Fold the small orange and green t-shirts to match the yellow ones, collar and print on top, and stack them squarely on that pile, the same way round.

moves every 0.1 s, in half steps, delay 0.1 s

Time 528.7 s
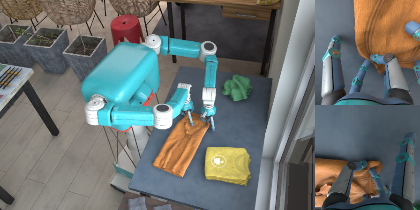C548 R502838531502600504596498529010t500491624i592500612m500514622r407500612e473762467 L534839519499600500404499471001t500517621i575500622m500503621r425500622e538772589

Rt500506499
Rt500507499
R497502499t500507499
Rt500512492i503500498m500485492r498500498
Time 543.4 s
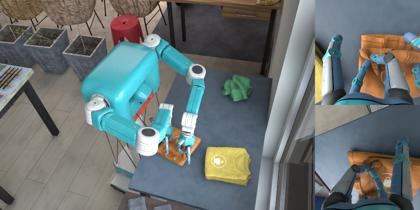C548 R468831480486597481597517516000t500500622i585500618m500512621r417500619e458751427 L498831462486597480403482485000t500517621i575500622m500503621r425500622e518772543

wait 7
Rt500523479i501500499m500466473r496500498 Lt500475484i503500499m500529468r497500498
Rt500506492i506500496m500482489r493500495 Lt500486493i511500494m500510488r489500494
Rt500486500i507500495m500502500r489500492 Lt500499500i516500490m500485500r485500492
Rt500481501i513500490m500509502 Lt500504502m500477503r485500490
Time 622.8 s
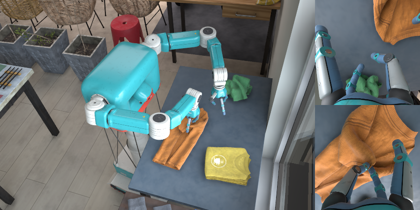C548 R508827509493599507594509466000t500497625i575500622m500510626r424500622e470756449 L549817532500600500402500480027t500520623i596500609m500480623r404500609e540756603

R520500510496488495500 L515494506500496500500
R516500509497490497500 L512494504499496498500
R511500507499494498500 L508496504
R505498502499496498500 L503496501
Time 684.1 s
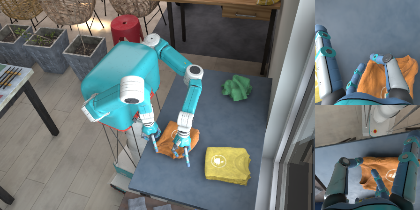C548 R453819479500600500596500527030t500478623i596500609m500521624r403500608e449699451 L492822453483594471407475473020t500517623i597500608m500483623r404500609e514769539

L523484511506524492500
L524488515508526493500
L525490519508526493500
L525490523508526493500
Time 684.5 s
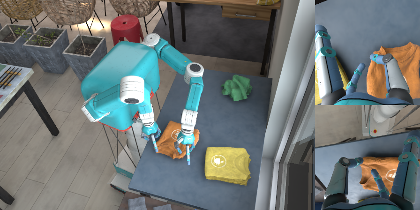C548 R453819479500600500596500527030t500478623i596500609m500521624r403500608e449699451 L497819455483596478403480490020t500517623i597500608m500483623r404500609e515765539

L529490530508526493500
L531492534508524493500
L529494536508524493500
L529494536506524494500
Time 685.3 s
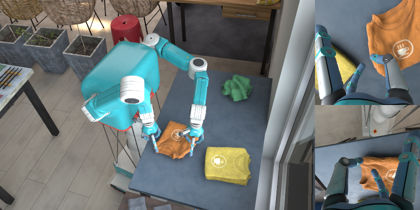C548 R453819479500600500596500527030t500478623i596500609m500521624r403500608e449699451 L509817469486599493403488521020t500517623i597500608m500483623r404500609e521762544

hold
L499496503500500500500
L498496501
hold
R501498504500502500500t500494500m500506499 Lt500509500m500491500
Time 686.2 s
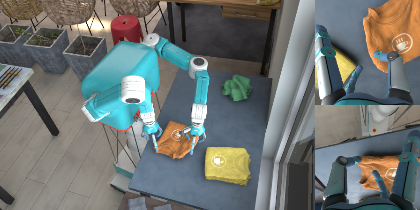C548 R455819481501600500598499521040t500473623i596500609m500526623r403500608e450700452 L510817470488599497404489526044t500529623i597500608m500472623r404500609e521761544

R526500527499532496500 L494502502505510496500
R525500525499532496500 L495502504505510496500
R525502523499530496500 L495502504505510496500
R523504524498532494500 L494502502505508496500
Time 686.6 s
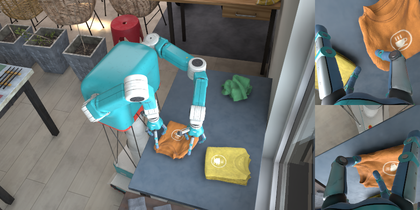C548 R461820486503600498600497498042t500472623i596500609m500528623r403500608e453702456 L510817471490600501406490533050t500532623i597500608m500468623r404500609e519761542

R523506524500532494500e515510526 L494504502503506497500
R521512525500530494500 L493504504
R520518523500530494500 L492506507
R517518518500528494500 L494508506
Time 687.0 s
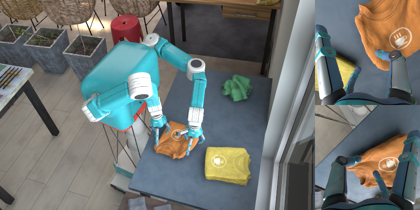C548 R466822491506600496597493475042t500472623i596500609m500528623r403500608e457704461 L509819471492600504408491537050t500532623i597500608m500468623r404500609e518761541

R511512513500520494500 L495506504
R504508507499512496500 L496502501
R501502504
L498498501
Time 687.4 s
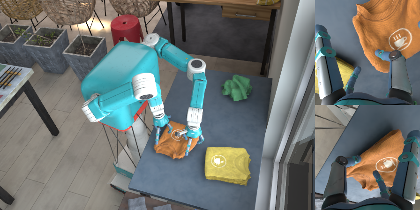C548 R469826494509599495591489460042t500472623i596500609m500528623r403500608e460708464 L508820472492600504407491537050t500532623i597500608m500468623r404500609e518762541

hold
hold
R498504501
R498514501
R500522500
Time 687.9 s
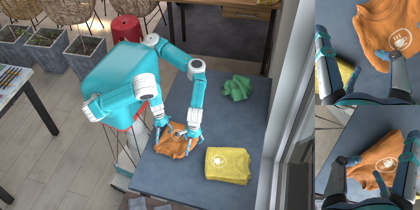C548 R469826494509599494591489460042t500472623i596500609m500528623r403500608e461709464 L508821472492600504408491537050t500532623i597500608m500468623r404500609e518762541

R500526500
R498528501
R498528501
R498524501502500499500
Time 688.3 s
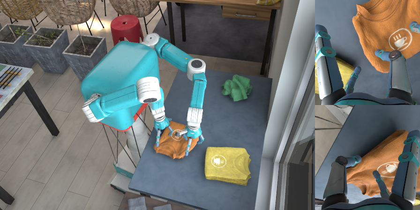C548 R469832494509599494591489460042t500472623i596500609m500528623r403500608e464715464 L508821472492600504408491537050t500532623i597500608m500468623r404500609e518762541

R498518501
R498508501
hold
hold
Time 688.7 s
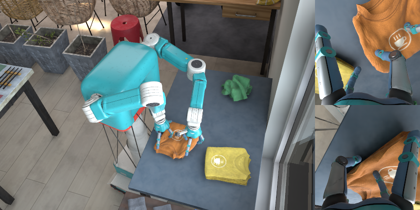C548 R469836494509599495591489460042t500472623i596500609m500528623r403500608e466719463 L508821472492600504408491537050t500532623i597500608m500468623r404500609e518762541

R498498501
R498500501
R498502501
R500504500
R500504500
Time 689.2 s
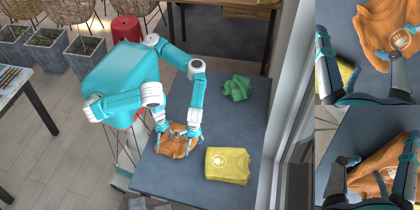C548 R469837494509599495591489460042t500472623i596500609m500528623r403500608e466720463 L508821472492600504408491537050t500532623i597500608m500468623r404500609e518762541

hold
R498502501
hold
R500502500
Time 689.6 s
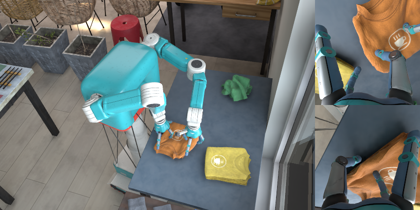C548 R469838494510599495591489460042t500472623i596500609m500528623r403500608e466721462 L508821472492600504408491537050t500532623i597500608m500468623r404500609e518762541

hold
R498502501
R498502501m500500501
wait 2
Rt500504500m500496500
R500502500
Rt500504500
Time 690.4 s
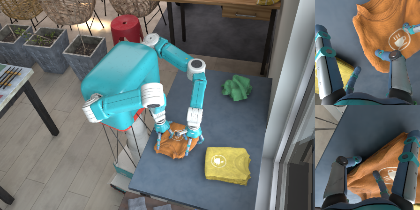C548 R469838494510599495591489460039t500474623i596500609m500527623r403500608e467721462 L508821472492600504408491537050t500532623i597500608m500468623r404500609e518762541

R500502500t500504500m500496500
Rt500504500
R500502500t500504500m500501500
Rt500504500m500502501
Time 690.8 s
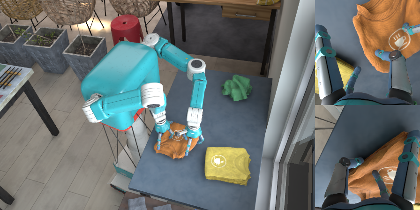C548 R470838493510599495591489460032t500479623i596500609m500525622r403500608e466721462 L508821472492600504408491537050t500532623i597500608m500468623r404500609e518762541

R500502500t500504500
R500502500501500502500t500504500
R499502498t500504500
R501502497t500505500
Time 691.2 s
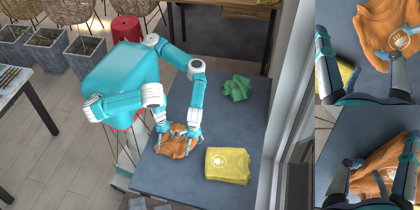C548 R470838493510599495591489460027t500484623i596500609m500524622r403500608e466721462 L508820472492600504408491537050t500532623i597500608m500468623r404500609e518762541

R500504500t500505500
Rt500505500
Rt500505500
Rt500505500
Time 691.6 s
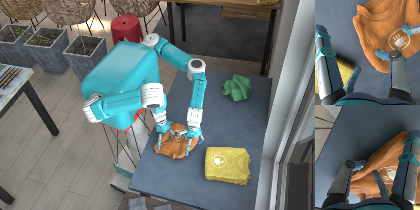C548 R470838493510599495591489460022t500488624i596500609m500524622r403500608e466721462 L508820472492600504408491537050t500532623i597500608m500468623r404500609e518762541

Rt500506499
Rt500506499
Rt500506499
Rt500506499
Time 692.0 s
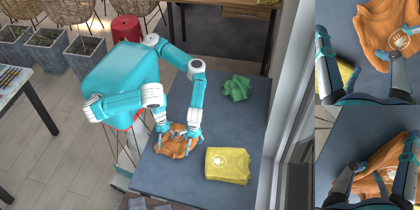C548 R470838493510599495591489460018t500493624i596500609m500524622r403500608e466721462 L508820472492600504408491537050t500532623i597500608m500468623r404500609e518762541

Rt500506499
Rt500507499
Rt500513492i499500501m500485495r502500501
Rt500524481i497500503m500468483r504500503
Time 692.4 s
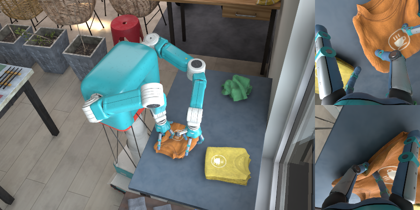C548 R470838493510599495591489460014t500498624i596500609m500525622r404500608e466721462 L508820472492600504408491537050t500532623i597500608m500468623r404500609e518762541

Rt500528471i494500505m500459470r505500504
Rt500523477i493500505m500463472r505500504
Ri494500504m500463473r505500504
Rt500521479i495500504r505500504
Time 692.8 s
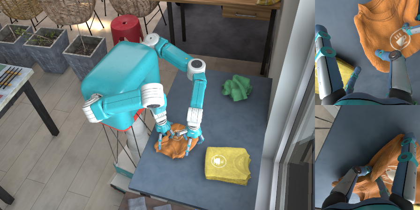C548 R471838493510599495591489460002t500505619i590500613m500521620r409500613e467721462 L508821472492600504408491537050t500532623i597500608m500468623r404500609e518762541

Ri494500504r506500504
Rr506500504
Ri494500504r506500504
Ri494500503r506500503
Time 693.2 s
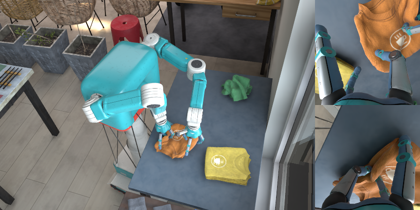C548 R471838493510599495591489460002t500505619i585500617m500521620r415500617e467721462 L508821472492600504408491537050t500532623i597500608m500468623r404500609e518762541

Ri494500503r506500503
Rr506500503
Ri494500503r506500503
Ri494500503
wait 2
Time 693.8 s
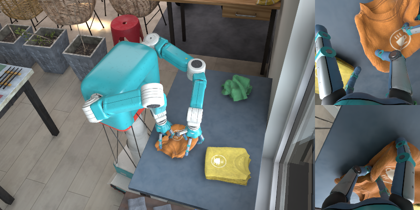C548 R471838493510599495591489460002t500505619i579500620m500521620r422500620e467721462 L508821472492600504408491537050t500532623i597500608m500468623r404500609e518762541

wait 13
L492502501t500502500m500498500
L486508503t500506500m500494500
L482514502
L480520503
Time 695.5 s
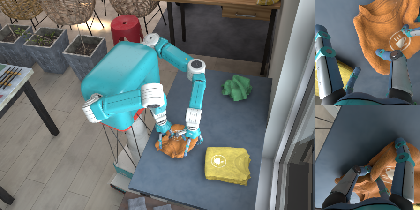C548 R471838493510599495591489460002t500505619i579500620m500520620r422500620e466721462 L506822472492600504408491537057t500535623i597500608m500465623r404500609e518762541

L482524502
L485524501500502500500
L490526501
L494528500
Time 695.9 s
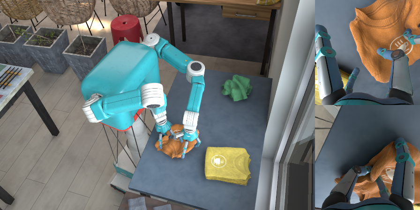C548 R471838493510599495591489460002t500505619i579500620m500520620r422500620e466721462 L503828472492600504408491538062t500538623i597500608m500463623r404500609e517765541

L496530501
L496530501
L496524501
L498516501
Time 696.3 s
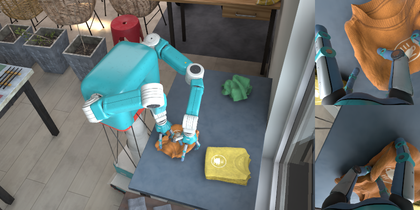C548 R471838493510599495591489460002t500505619i579500620m500520620r422500620e466721462 L502835473492600504408491538062t500538623i597500608m500463623r404500609e516769541

hold
hold
L498498501
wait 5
L498502501
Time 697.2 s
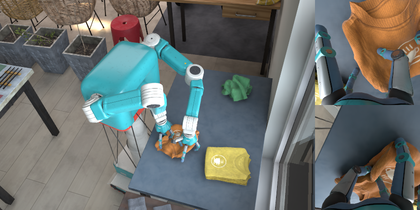C548 R471838493510599495591489460002t500505619i579500620m500520620r422500620e466721462 L502836473492600504408491538062t500538623i597500608m500463623r404500609e515770541

L498504501
L498506501
L498506501
L498508501
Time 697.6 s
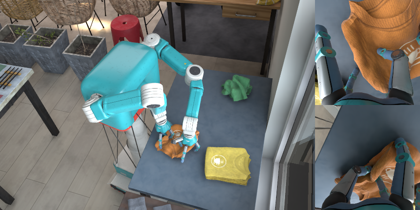C548 R471838493510599495591489460002t500505619i579500620m500520620r422500620e466721462 L502838473492600504408491538061t500537623i597500608m500463623r404500608e515771540

L498508501
hold
Lt500501501
Lm500500501
Lt500502501
hold
Lm500499501
Lr500500499
Lt500502501r501500499
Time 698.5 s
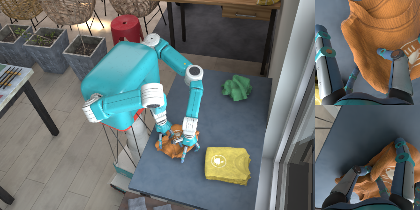C548 R471838493510599495591489460002t500505619i579500620m500520620r422500621e467721462 L502838473492600504408491538061t500537623i597500608m500463623r404500608e515771540

Lr500500499
Lr498500497
Lr497500496
Lt500503501r496500495
Lt500492500m500508500r498500497
L497506503t500488500m500512500r498500498
L495504504t500488500m500512500
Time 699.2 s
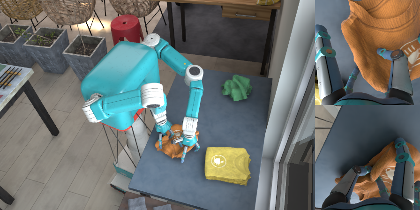C548 R471838493510599495591489460002t500505619i579500620m500520620r422500621e467721462 L502838473492600504408491538060t500536623i597500608m500463623r406500610e515771540

R497502499 L497504503t500495499m500505499r498500498
L499506503t500483494i498500502m500520492r499500500
L499504504t500472486i495500504m500534480r502500502
L499504504t500467481i494500505m500539472r505500504
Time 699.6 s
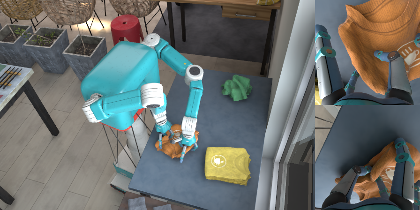C548 R471838493510599495591489460002t500505619i579500620m500520620r422500621e466721462 L500838473491600505408490538037t500527622i596500608m500477622r406500611e515771541

L499504503t500478487i495500504m500525483
L497502503t500488495i495500504m500511495r506500504
L497502503t500494499i495500504m500504500r505500504
L499504503t500497501i494500504m500500503r505500504
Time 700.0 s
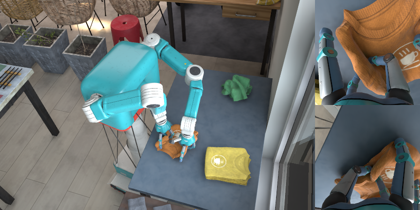C548 R471838493510599495591489460002t500505619i579500620m500520620r422500621e466721462 L499838474492600505408491538002t500511617i590500614m500496614r409500613e516772541

Lt500497501i494500504m500500503r506500504
Lt500498502i496500502m500499504
L500506500i497500502m500499503r504500502
Lt500500502i499500500m500499502r503500502
